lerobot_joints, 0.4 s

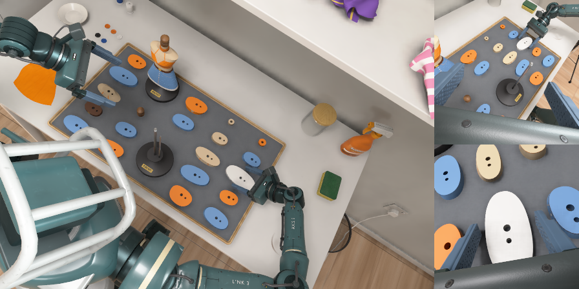R joints 86 69 -112 84 -31 59 -98, 461 -305 23, 8 77 -64, 99 -12 -1, 74. L joints 149 66 -108 128 -53 52 4, 354 113 378, 40 -68 -61, -86 -50 0, 110. Torso joints 325. Base. Camera 60 -212 1074, 40 4 -92, 51 -84 18
{"right_j1.pos": 86.0, "right_j2.pos": 69.4, "right_j3.pos": -111.7, "right_j4.pos": 84.0, "right_j5.pos": -31.2, "right_j6.pos": 58.6, "right_j7.pos": -97.8, "right_grip.pos": 67, "left_j1.pos": 149.2, "left_j2.pos": 66.3, "left_j3.pos": -108.4, "left_j4.pos": 128.0, "left_j5.pos": -52.5, "left_j6.pos": 52.3, "left_j7.pos": 4.3, "left_grip.pos": 100, "t1.pos": 325.3, "forward.pos": 0.0, "left.pos": 0.0, "turn_left.pos": 0.0}

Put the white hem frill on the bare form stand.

{"right_j1.pos": 85.9, "right_j2.pos": 69.4, "right_j3.pos": -111.7, "right_j4.pos": 83.9, "right_j5.pos": -31.1, "right_j6.pos": 58.5, "right_j7.pos": -97.9, "right_grip.pos": 64, "left_j1.pos": 149.2, "left_j2.pos": 66.3, "left_j3.pos": -108.4, "left_j4.pos": 128.0, "left_j5.pos": -52.5, "left_j6.pos": 52.3, "left_j7.pos": 4.2, "left_grip.pos": 100, "t1.pos": 325.2, "forward.pos": -0.1, "left.pos": 0.1, "turn_left.pos": 0.0}
